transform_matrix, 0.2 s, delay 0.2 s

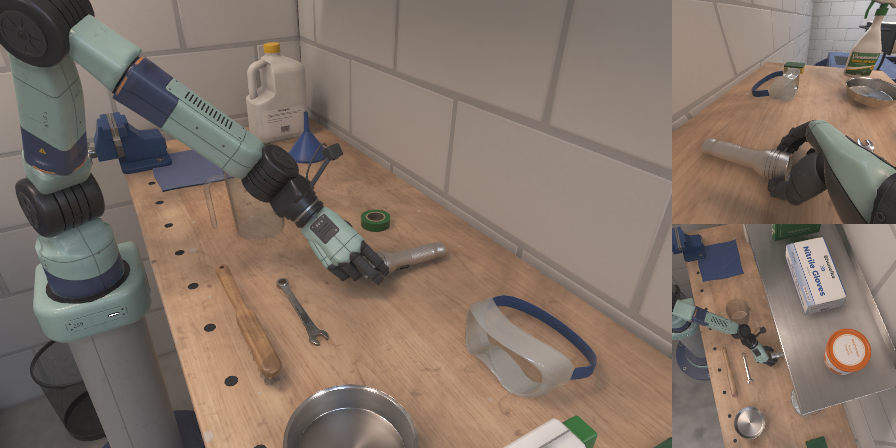R 407 469 27, 1 59 -81, 100 -2 0, 40, tips 15 18 125, 24 73 126, 6 72 126, -10 40 66, -22 39 59. Camera 1003 112 518, -78 38 -51, 45 89 -2
matrix: 0.018 1.000 0.012 0.407 0.808 -0.022 0.589 0.469 0.589 -0.001 -0.808 0.027; gripper: 0.040; thumb: 0.015 0.018 0.125; index: 0.024 0.073 0.126; middle: 0.006 0.072 0.126; ring: -0.010 0.040 0.066; little: -0.022 0.039 0.059

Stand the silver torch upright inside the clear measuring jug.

gripper: 0.021; thumb: 0.020 0.065 0.105; index: 0.021 0.048 0.118; middle: 0.005 0.050 0.116; ring: -0.010 0.040 0.062; little: -0.020 0.040 0.056
